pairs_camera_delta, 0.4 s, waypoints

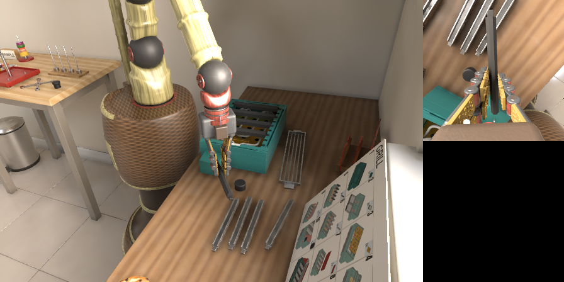R 25 78 904, 7 84 55, -97 18 -16, 15. Base. Camera 1458, -6 -83 -55

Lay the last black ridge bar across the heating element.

position x=+22 y=-81 z=+63 rotation rx=-1.4 ry=-24.0 rz=-16.1 grip=-7 | base forward=+0 left=+0 turn_left=+0.0
